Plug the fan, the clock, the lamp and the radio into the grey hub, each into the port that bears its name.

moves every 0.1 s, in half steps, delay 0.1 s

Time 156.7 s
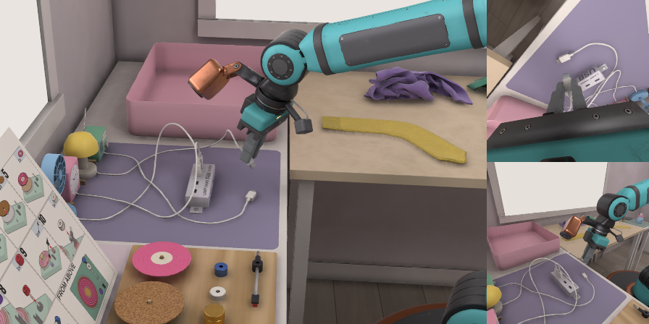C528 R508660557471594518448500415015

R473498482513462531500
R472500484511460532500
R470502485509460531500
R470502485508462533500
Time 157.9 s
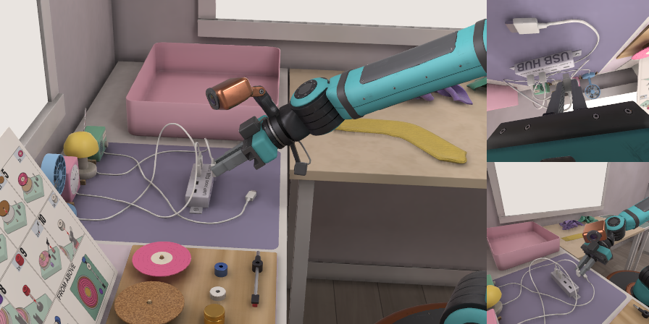C528 R492663550419558504494499400015

R479506501502502519500
R481506502
R487504500502500505500
R494502499
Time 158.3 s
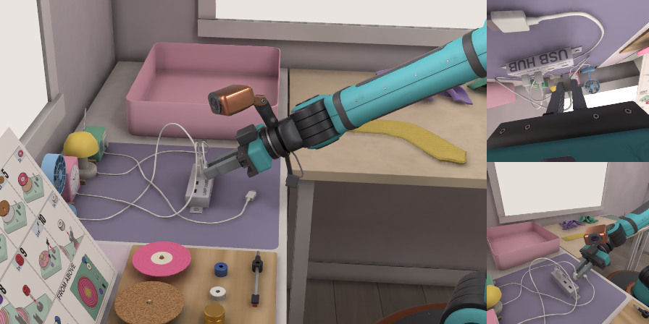C528 R488664550413549506493500400015

hold
hold
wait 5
R495508502
R489516504
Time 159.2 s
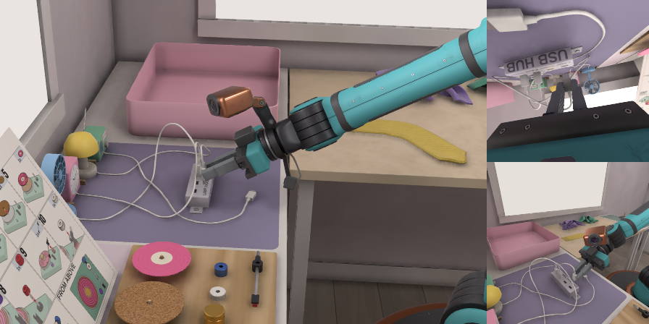C528 R487665550413549505494500400015

R483522503
R481518502
R484510501499500502500
R486504502
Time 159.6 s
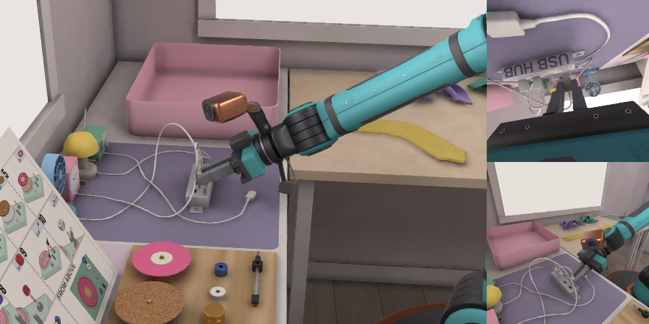C528 R485668550413549505494500400015

R491502500
R496500500
R500502500
R502506501
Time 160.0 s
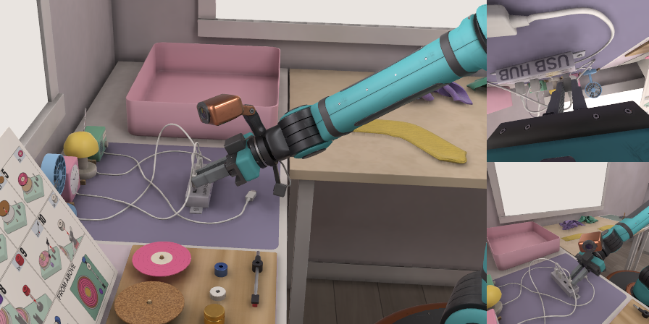C528 R483669550413548505494500400015

R502508501
R503508499
R500506500
hold
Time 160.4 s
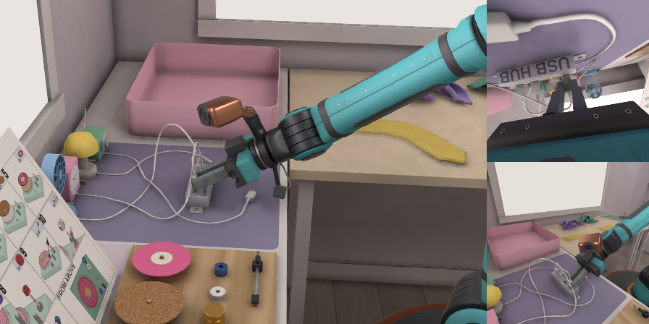C528 R483670550413548505494500400015

R500504500
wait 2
R500512500
R500520500
R500524500
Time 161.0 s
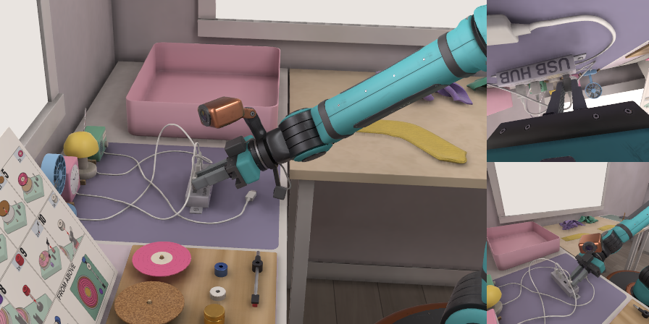C528 R483670550412548505494500400015

R500526500
hold
hold
hold
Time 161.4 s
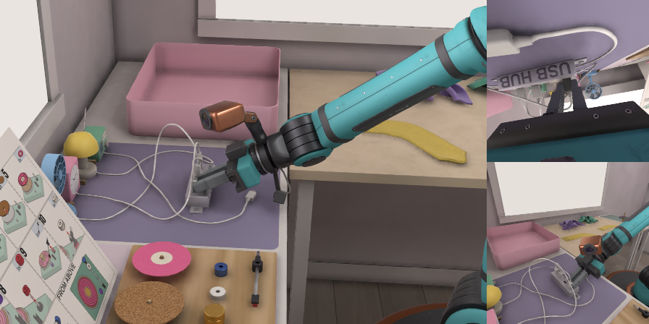C528 R483672550412546505494500400015

hold
R500508500
R500502500
R500498500
R500494500
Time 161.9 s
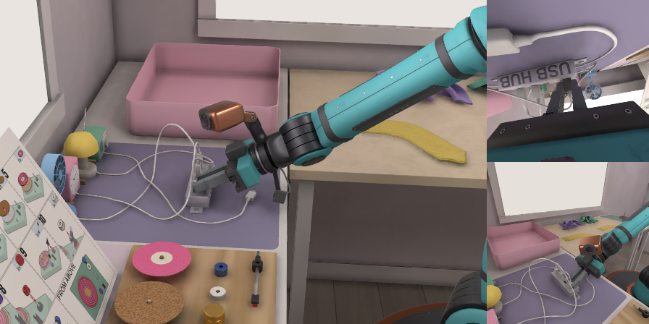C528 R483672550412547505494500400015

hold
hold
hold
hold
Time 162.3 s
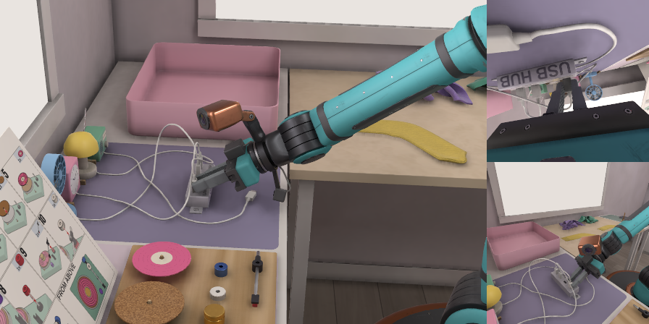C528 R483672550413549505494500400015

R500494500500500500510
hold
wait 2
R509494500
R521488499
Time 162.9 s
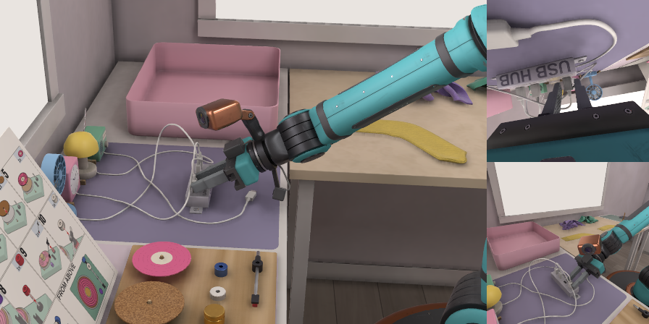C528 R482671550413549505494500400025

R530482498499498497500
R531480496498496490500
R530478498500490482500
R530480498501484476500
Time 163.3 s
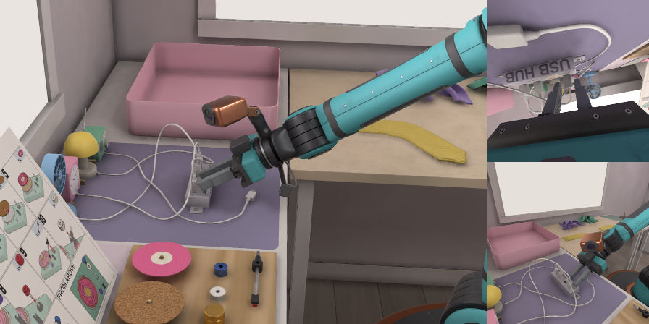C528 R486669550414550504495500400025

R534480499501478471500
R536480500501474467500
R538480499503470463500
R538482501504468462500
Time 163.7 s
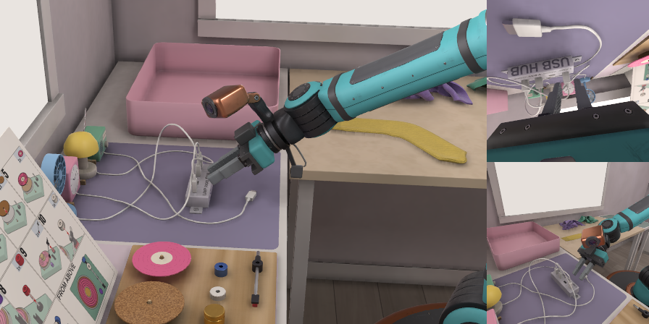C528 R491666550422562495506500400025

R538484501507468461500
R537486503508468462500
R533486501510468463500
R530488502512468463500
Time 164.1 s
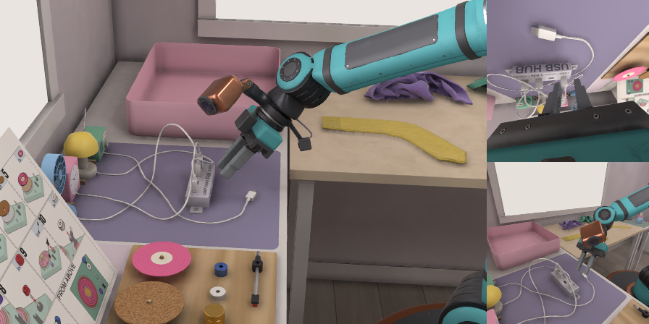C528 R497664550439578485524500403025

R529490501514468464500
R527492500515468465500
R526494502515468465500
R524494501517468466500
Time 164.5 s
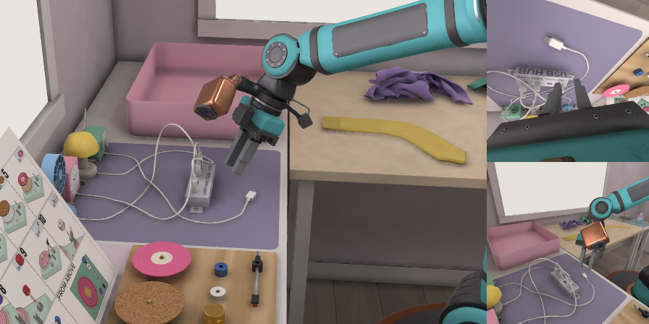C528 R501662550459590482541500409025

R521498502519468467500
R520500501521468468500
R517500502523468469500
R515502501524468470500
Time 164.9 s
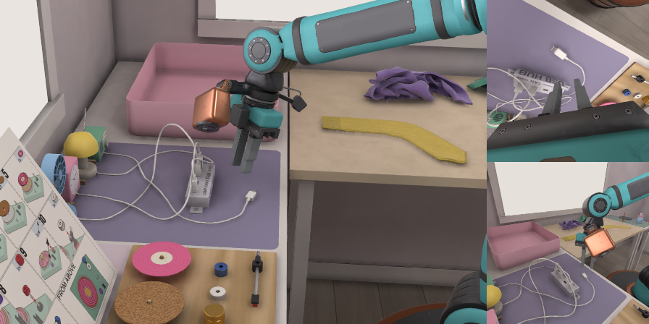C528 R505662550480597486558500418025

R515504501526468471500
R513506500527468473500
R513508500527468473500
R511510501528468476500
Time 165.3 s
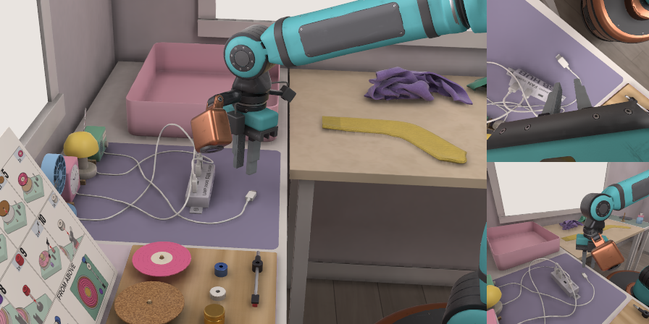C528 R507663551498600499572500430025

R511512501530470477500
R509514500531470478500
R507514499532468481500
R506516501532468481500
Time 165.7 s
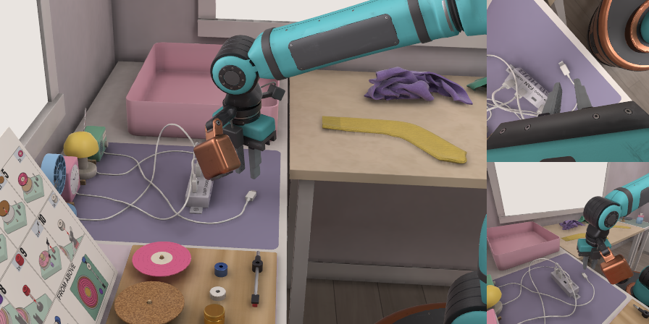C528 R508665551511598516583500444025

R504516500531470482500
R504516500530474486500
R503512499525478490500
R503508499519484494500
